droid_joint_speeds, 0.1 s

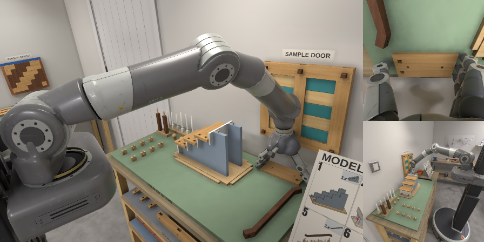R joints 18 74 27 61 -47 52 -100, 788 -42 42, 12 3 -99, -16 99 1, 152, tips 0 -96 174, 30 95 176, 0 94 176, -30 94 176. Torso joints 880. Base. Camera 93 -557 647, 43 81 -41, 86 -50 -11

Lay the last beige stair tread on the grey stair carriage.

[-0.04, 0.01, -0.03, -0.01, 0.01, 0.09, 0.06, 0.00, 0.000, 0.000, 0.000, 0.000, -0.008, 0.010, 0.000, -0.017, 0.009, 0.000, 0.000, 0.000, 0.000, 0.000, 0.000, 0.00]
